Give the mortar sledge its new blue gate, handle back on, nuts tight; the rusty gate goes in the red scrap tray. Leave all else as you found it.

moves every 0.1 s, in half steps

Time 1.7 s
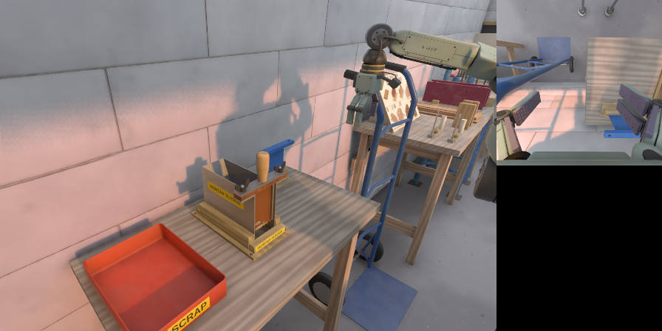C527 R590572468500600500428500430120e671533436

hold
Re500510506
Re497524513
hold
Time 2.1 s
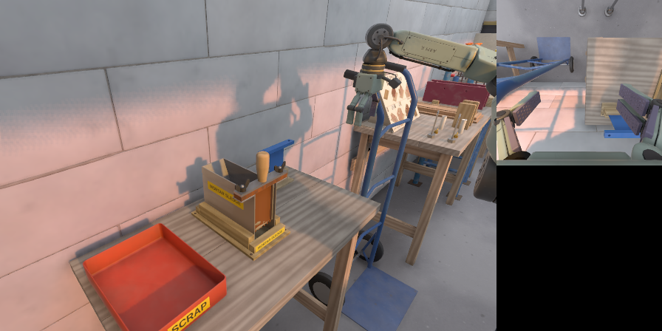C527 R590572468500600500428500430120e671535437

hold
hold
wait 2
B500503500
B500510500
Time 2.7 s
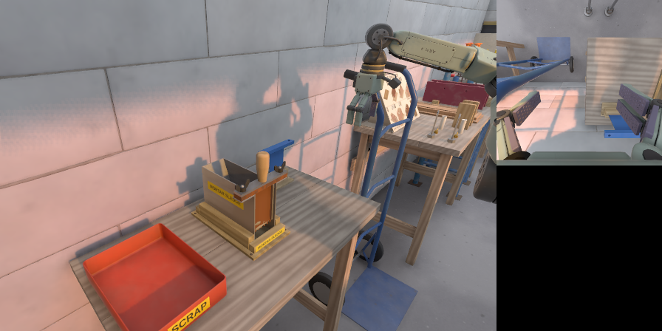C527 R590572468500600500428500430120e671536437

B500518500
B500525501
B500532501
B500536501
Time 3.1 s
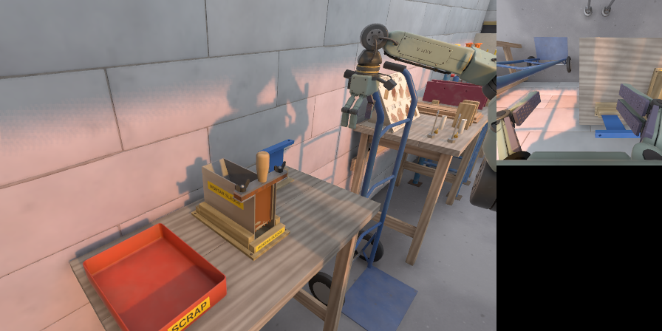C527 R583572461500600500428500430120e664536431

B500539500
B500540501
B500539501
B500537501
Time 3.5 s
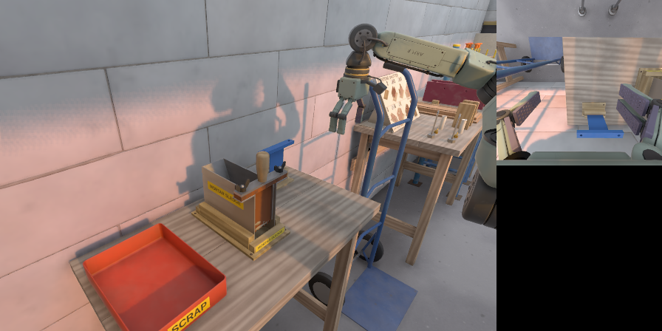C527 R570572450500600500429500430120e652536419

B500531500
B500525500
B500518500
B500510501
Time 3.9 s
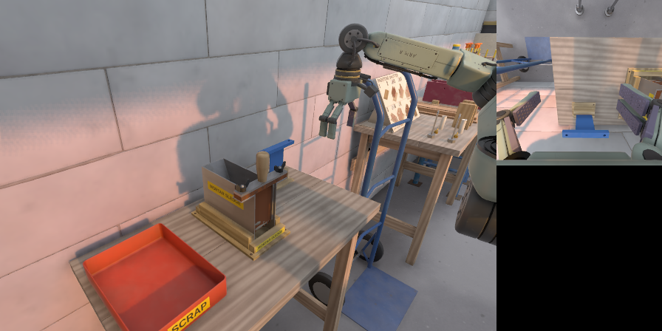C527 R562572442500600500429500430120e644536412

hold
hold
hold
hold
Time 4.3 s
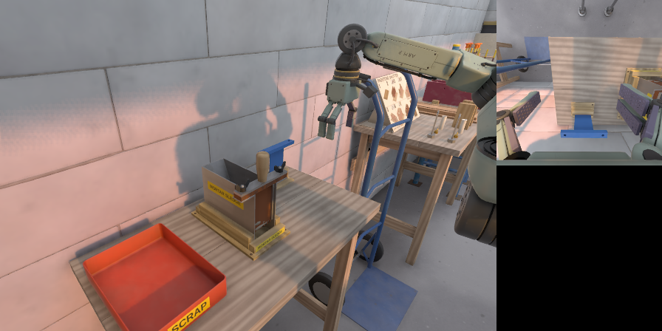C527 R562572441500600500429500430120e643536411

hold
R488500486500508500460
R474498469500518500460
R454494447500530500460
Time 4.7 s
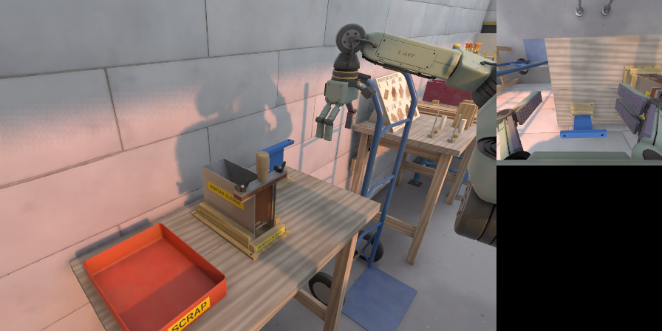C527 R559572439500600500425500434114e642534411

R440494430500540500460
R430494418500546500460e456478513
R430494418500546500460e450484516
R430494418498546500460e442492523
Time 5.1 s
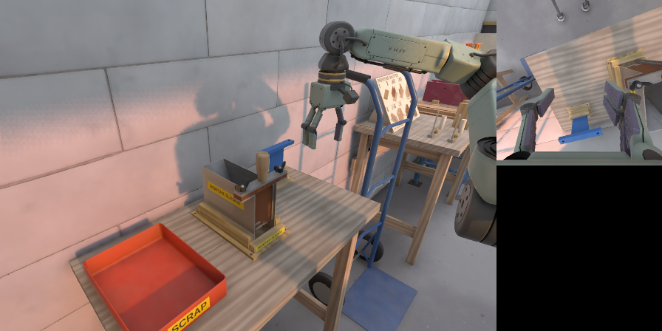C527 R546570423500600500408501461079e633529413

R430494418498548500460e434498526
R430494418499548502460e430500525
R430494416500548502500e421500523
R431492420500546500500e416500521
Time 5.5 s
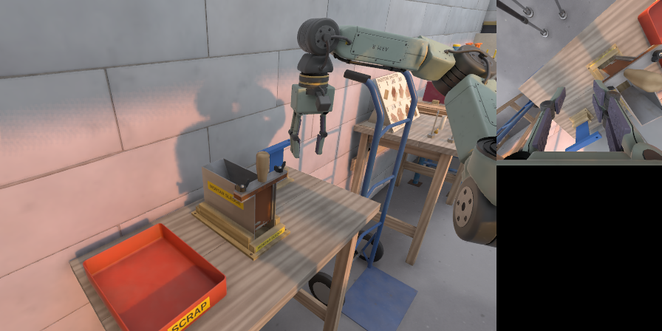C527 R531569406500600500400500494042e618528418

R431492420498548500500e411498516
R431494420498548500500e408498510
R429494419500550502500e401500506
R421496429500552502500e397500499
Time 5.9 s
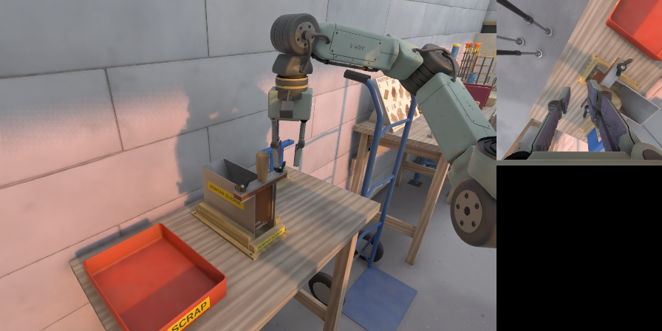C527 R517568389501600500404500527030e599527420

R411500450500556502500e394508495
R406508488498558500500e409506489
R413512522498554500500e433500486
R432510533500542502500e458498490
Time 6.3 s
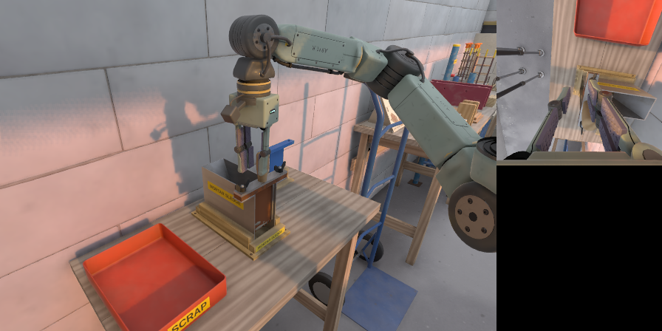C527 R498569384501600500422501563030e579528418

R461506526500526502500e475512500
R482504519e485522508
R490504511500504502500e490522509
R493502506e497512505
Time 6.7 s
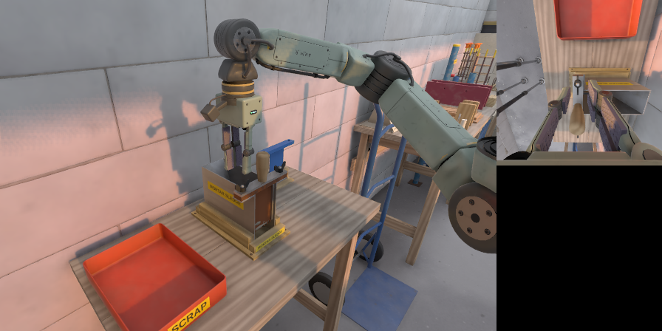C527 R492570388500600500430501572030e575531418

Re498504500
hold
R500498502
hold
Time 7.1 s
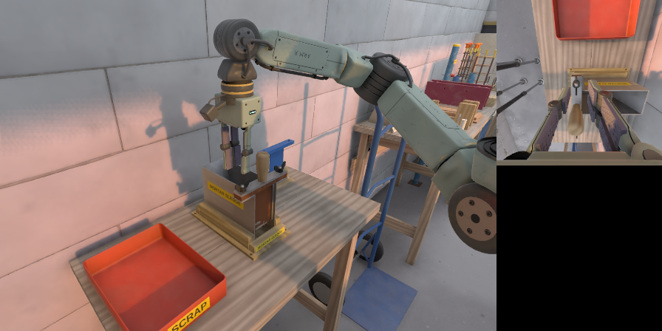C527 R492570389500600500430500572030e574531418

hold
R506512499
R510526498
R510538498
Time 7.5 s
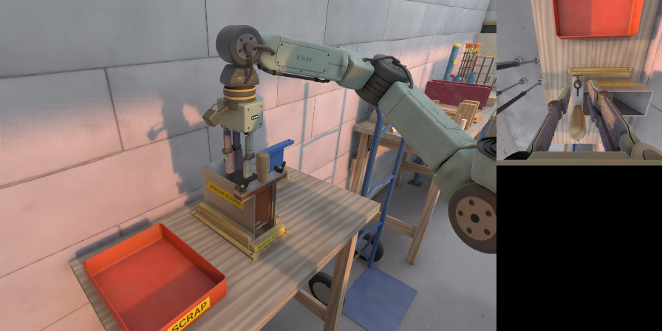C527 R493573388500600500430500572030e575532419

R506544499
R502542500
R500536500
R500522500
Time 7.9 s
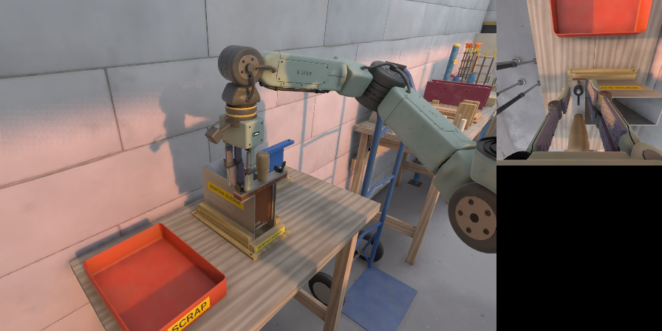C527 R494581388500600500430500572030e576536421

R500512500
hold
hold
R500500500500500500478
hold
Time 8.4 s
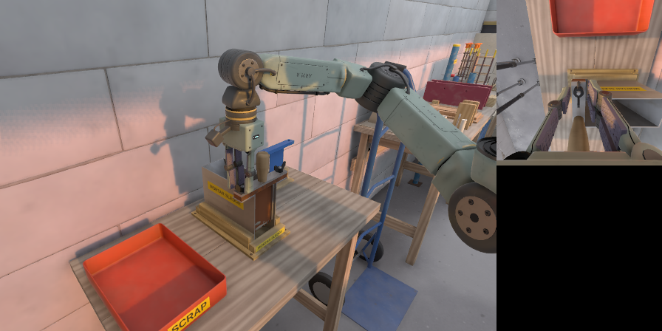C527 R494582388500600500430500572030e576537421

hold
hold
hold
hold
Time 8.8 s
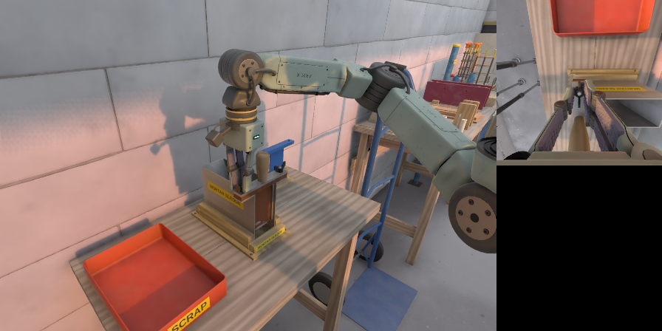C527 R494582388500600500430500572016e576537421

hold
hold
R498500500500496500500
R498500500500480500500
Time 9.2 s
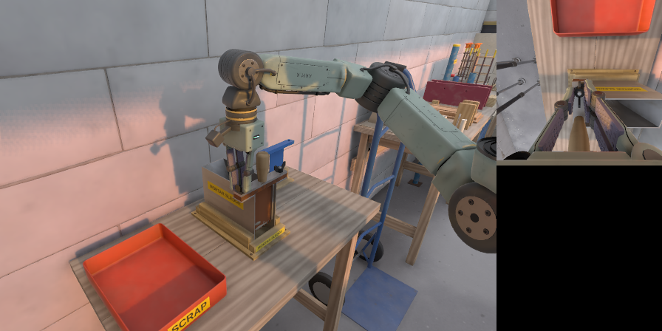C527 R494582388500600500429500571015e576537421

R500500500500460500500
R500500502500432500500
R500500502500410500500
R500500502500400500500
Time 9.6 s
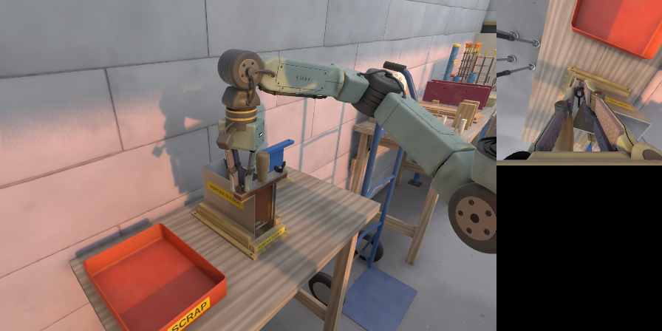C527 R494582388500600500406500534015e575541423

R500500502500396500500e499506502
R500500502500398500500
R500500502500398500500e500504502
R500500502500396500500e504494499
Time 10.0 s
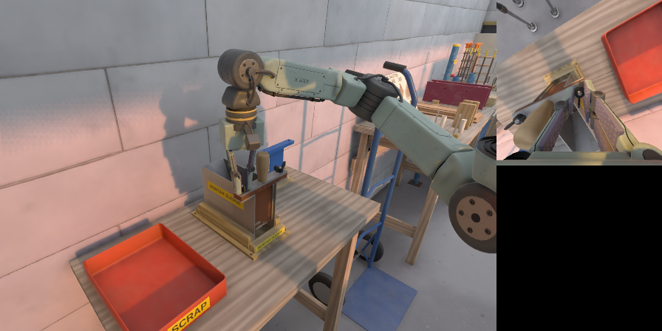C527 R494582388500600500408500461015e574543423

R500500502500404500500
R500500502500436500500
R500500502500474500500
hold
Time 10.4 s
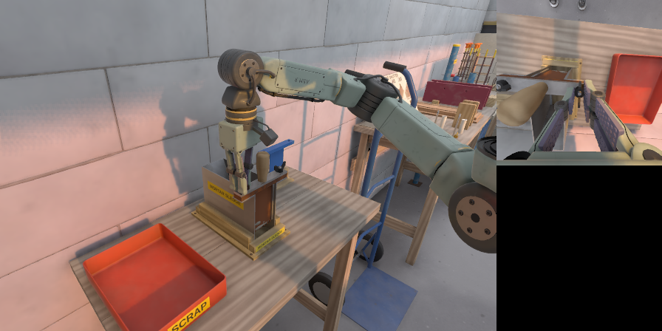C527 R494582388500600500435500424015e574544423

hold
R500500502500502500515
hold
hold
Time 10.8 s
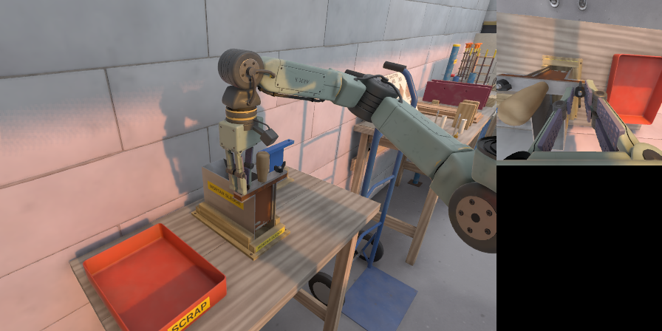C527 R494582388500600500435500424022e574544423

hold
R496500499500500500514
R476500504
R454500505
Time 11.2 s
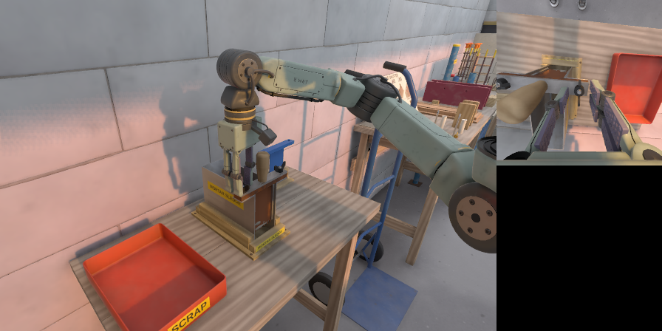C527 R492582389500600500435500424040e572544423

R446500491
R454500474
R475498459
R495498448
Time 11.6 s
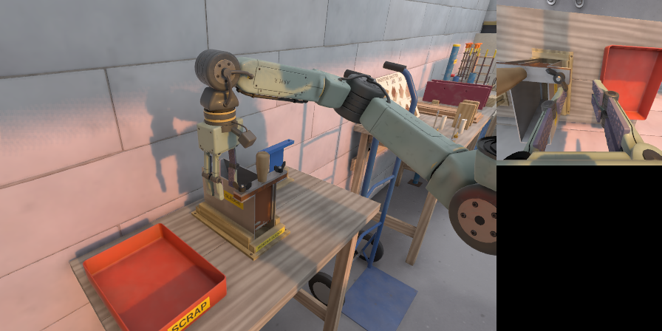C527 R483582385501600500435501424044e563543419

R521500450
R540500461
R551500483
R553500507
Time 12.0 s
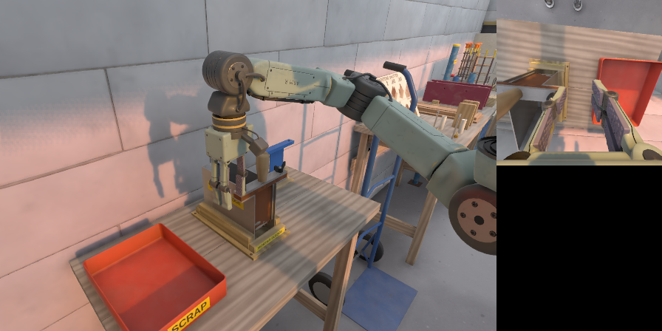C527 R490582377500600501435501424043e566542420

R541500531
R524500546
R498500552
R477498549
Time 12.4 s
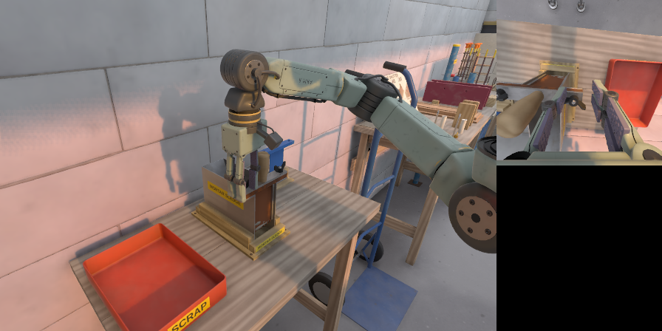C527 R495582385500600500435500424043e573544423

R457500533
R448500515
R452500487
R458498465
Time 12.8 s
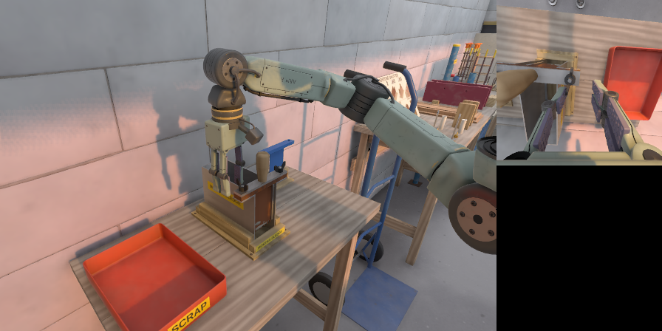C527 R486582388501600500435500424044e566544421

R480500451
R504500448
R530500454
R546498468
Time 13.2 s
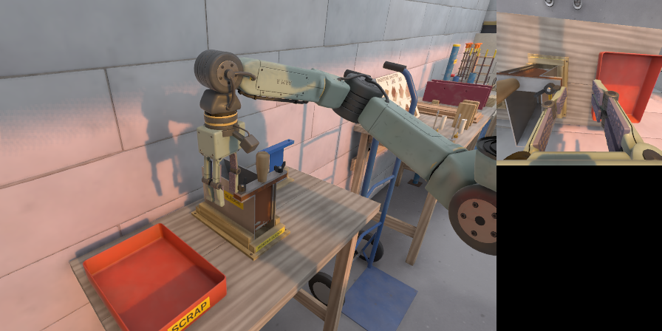C527 R485582378500600501435501424044e563542419

R552498493e543494514
R549498517
R536500537
R516500550
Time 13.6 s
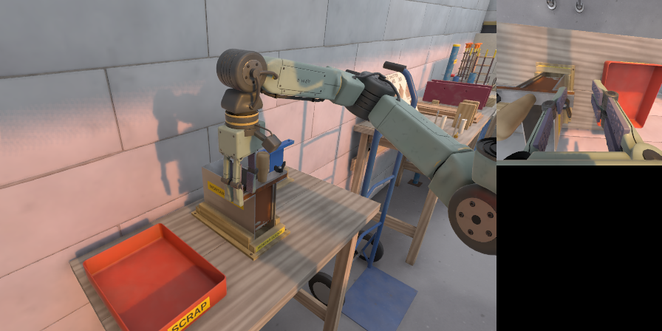C527 R495581380500600500435500424043e572542422

R490500552
R468500545
R453500526
R448500505
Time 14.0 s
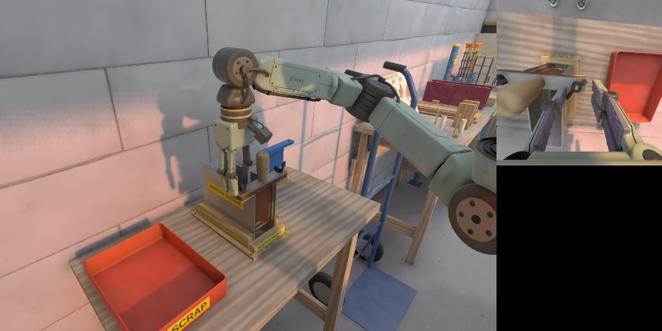C527 R490581389501600500435500424044e571543422

R454500478
R465500459
R489500449
R514500447
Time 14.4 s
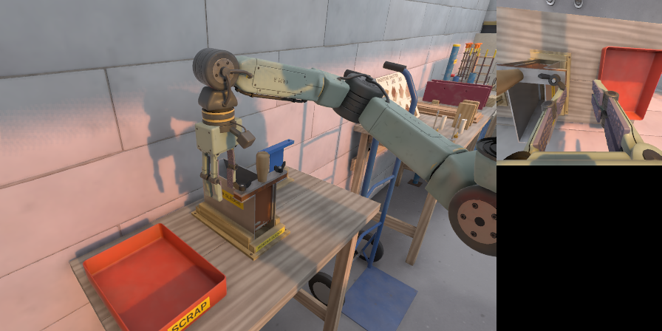C527 R483582382501600500435501424044e563542418

R537500458
R550498475
R552498504
R545500526
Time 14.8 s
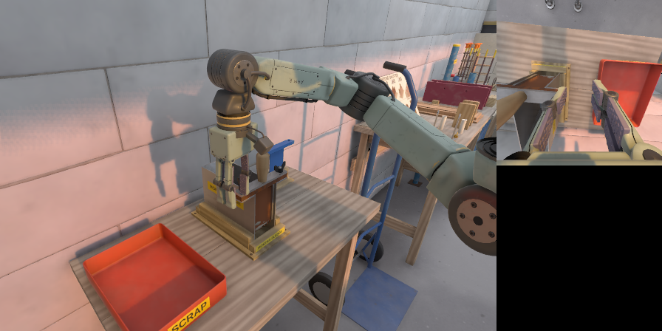C527 R492581377500600501435500424043e568542420

R527500545
R507500552
R481500550
R462500538
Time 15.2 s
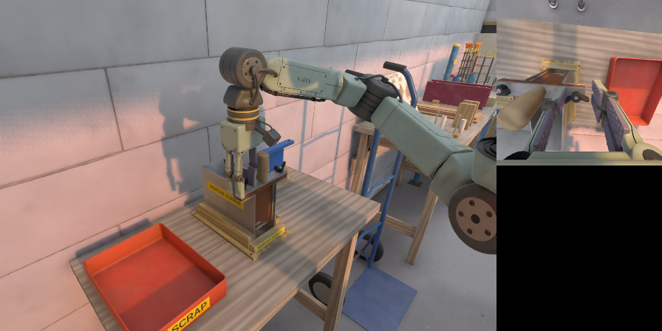C527 R494581386500600500435500424043e573543423

R449500517
R446500497
R458500471
R476500454
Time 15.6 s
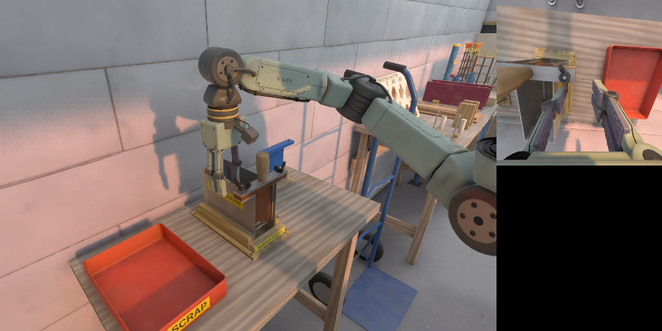C527 R484581387501600500435501424044e565543420

R499500447
R521500450
R541498465
R554498485
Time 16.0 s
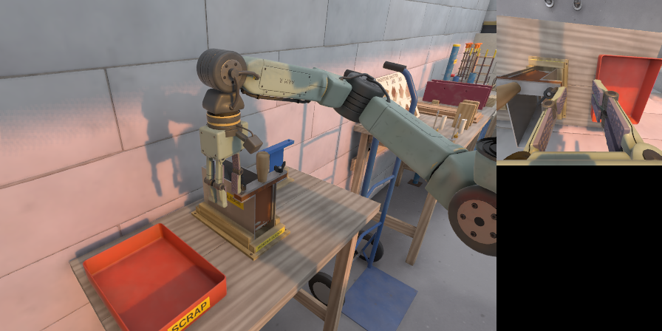C527 R487581377500600501435501424043e564542419

R552500512
R541500533
R518500549
R497500554
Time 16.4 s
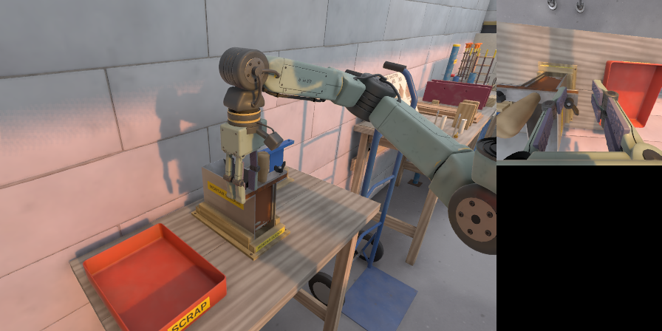C527 R495581382500600500435500424043e573543423

R472502546
R456500529
R448500507
R451500485
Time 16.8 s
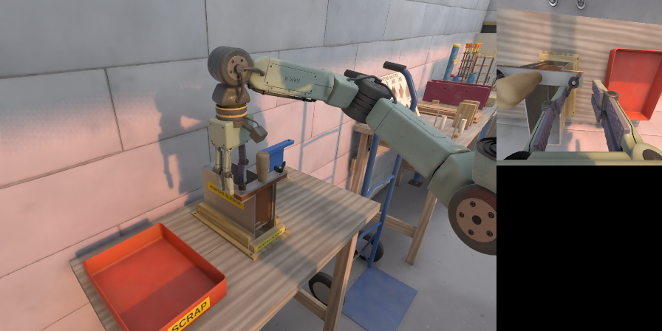C527 R488581389501600500435500424043e568544421

R467500465
R484500452
R510500450
R530500455
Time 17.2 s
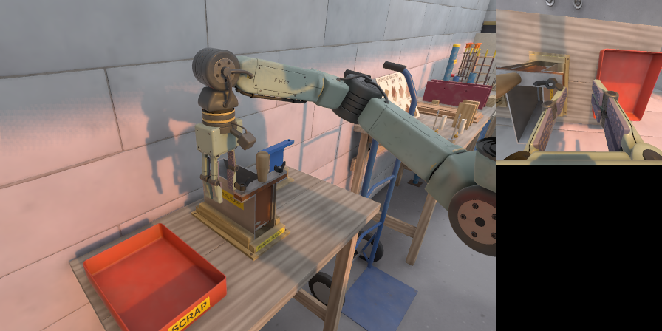C527 R484581380500600501435501424044e562543418

R547500474
R552500495
R546500520
R532500537
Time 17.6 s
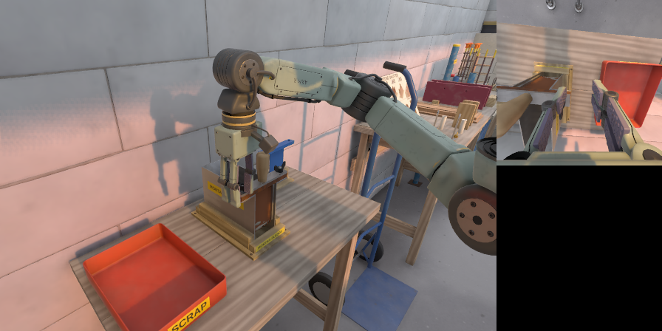C527 R494581378500600501435500424043e570543421

R510500549e530502511
R488500550e515486501
R465500535e493472489
R455500519e478478485
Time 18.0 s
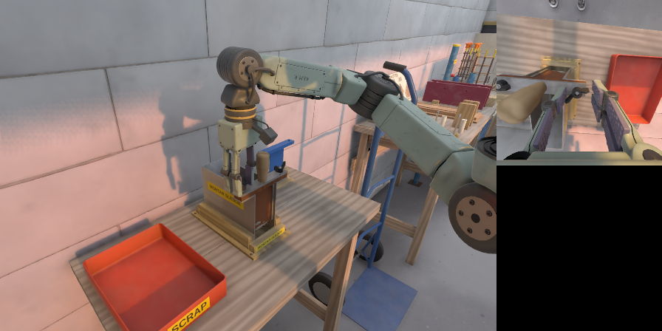C527 R492581388500600500435500424043e573541422

R468500506e479490489
R486500501
hold
hold
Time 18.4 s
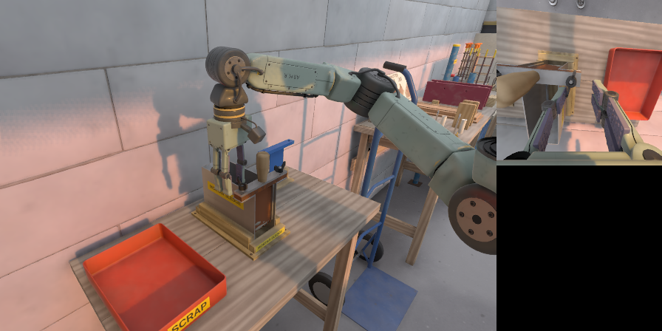C527 R488581388500600500435500424043e570539420

R523500501500500500490
R543500500500500500464
R537498499
hold
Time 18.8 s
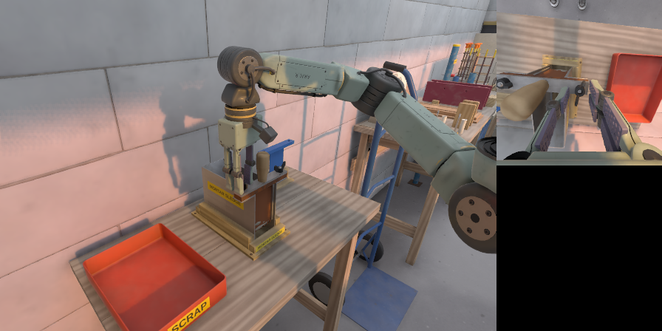C527 R494581388500600500435500424030e575539422

hold
hold
hold
hold
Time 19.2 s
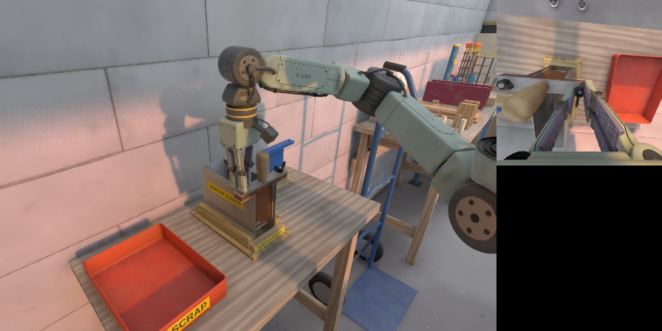C527 R494581388500600500435500424015e575539422

hold
hold
R500498500
R500494500
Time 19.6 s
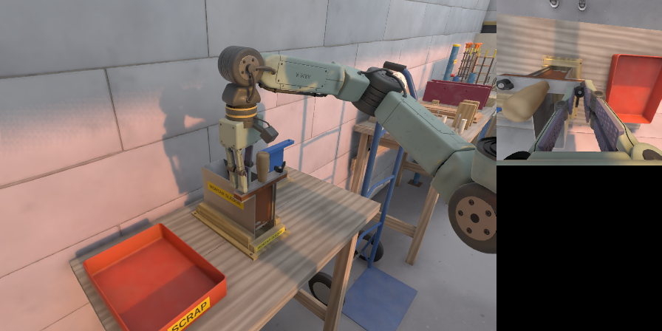C527 R494581388500600500435500424015e575539422

hold
hold
hold
R500498500
R500496500
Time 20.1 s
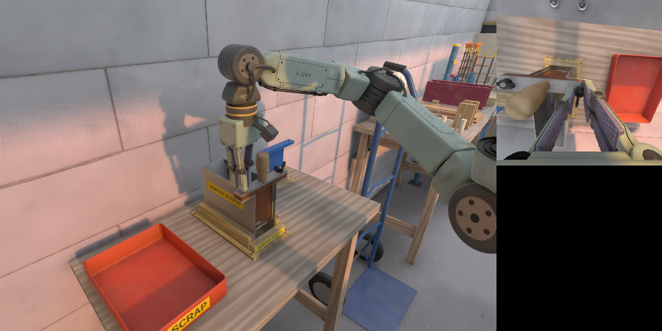C527 R494580388500600500435500424015e575539422

R500496500
hold
hold
R500486500500502500500
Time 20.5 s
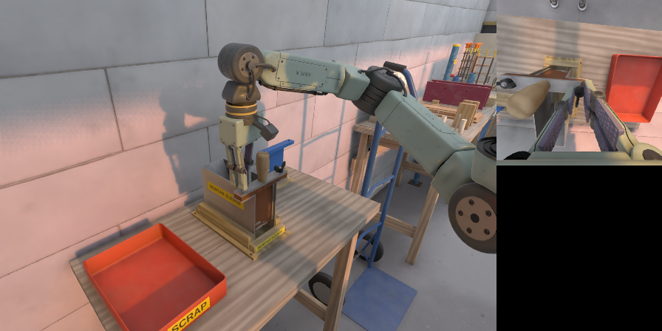C527 R494579388500600500435500424015e575539422

R503472497500510500500
R518460483500530500500
R539460466500552500500
R560478444500564500500
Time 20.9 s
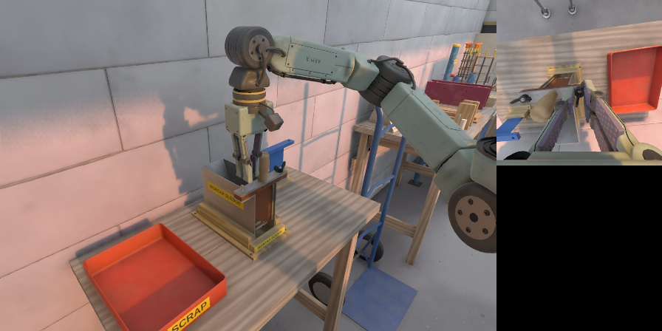C527 R499572383500600501417500444015e578533420

R572508433500570500500e546480501
R565548439498576500500e537504509
R545580458498578499500e521528518
R525602477498576499500e507544521
